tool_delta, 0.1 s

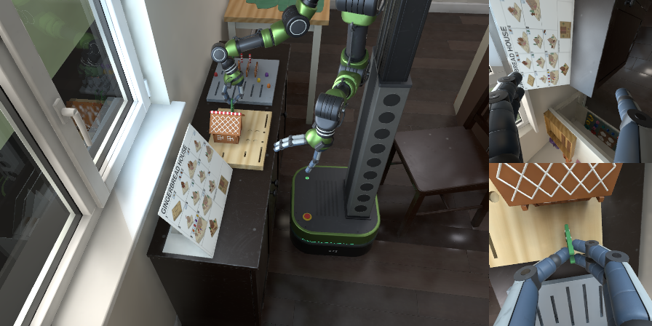R -122 1251 1449, -13 97 -18, -98 -10 19, 1, tips 0 -8 145, 12 10 146, -12 10 147. L 112 1062 922, -68 73 -3, 73 67 -16, 126, tips 0 75 145, 12 -74 147, -12 -74 147. Base. Camera 2161, -4 76 65, 100 5 0

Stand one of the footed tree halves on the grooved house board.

R499499503499499500499t500511495i500491496m500488495 L500500500500500500500
